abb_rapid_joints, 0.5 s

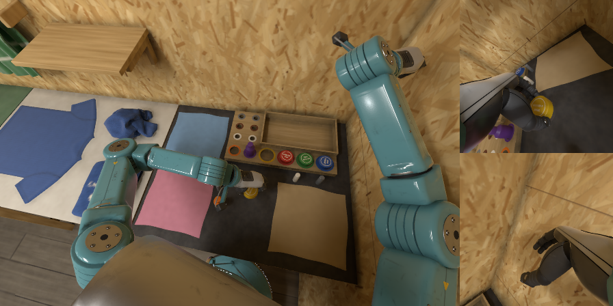R joints 105 -2 -60 53 15 -98 87, 715 -92 403, 49 -1 -87, 59 -73 34, 58, tips 15 10 124, 21 83 126, 4 83 126. L joints 64 49 -70 134 48 -69 35, 399 98 93, 0 0 -100, -68 73 0, 44, tips 15 -16 124, 21 -75 125, 4 -76 125. Torso joints 270. Base. Camera 189 11 781, 38 28 -88, 50 -86 -6
T_ROB_R: MoveAbsJ [104.8,-1.7,-60.2,52.9,15.0,-98.1,87.2], vmax, fine, tool0;
T_ROB_R: g_MoveTo 57.6;
T_ROB_R: Set_thumb [15.0,10.3,124.4];
T_ROB_R: Set_index [21.0,82.8,125.6];
T_ROB_R: Set_middle [4.5,83.0,125.6];
T_ROB_L: MoveAbsJ [63.9,49.0,-70.0,134.3,48.0,-68.8,34.7], vmax, fine, tool0;
T_ROB_L: g_MoveTo 44.3;
T_ROB_L: Set_thumb [14.8,-16.1,124.4];
T_ROB_L: Set_index [21.2,-75.3,125.4];
T_ROB_L: Set_middle [4.2,-75.6,125.4];
Set_torso [269.9];
Set_base [0.0,0.0,0.0];

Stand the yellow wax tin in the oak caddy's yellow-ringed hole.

T_ROB_R: g_MoveTo 58.0;
T_ROB_R: Set_thumb [15.1,10.4,124.4];
T_ROB_R: Set_index [21.0,83.0,125.6];
T_ROB_L: MoveAbsJ [68.6,43.8,-67.9,113.9,57.5,-63.6,21.0], vmax, fine, tool0;
T_ROB_L: g_MoveTo 29.7;
T_ROB_L: Set_thumb [16.2,-32.2,121.5];
T_ROB_L: Set_index [20.2,-65.0,123.2];
T_ROB_L: Set_middle [3.9,-69.2,123.3];
Set_base [-0.2,0.2,0.0];
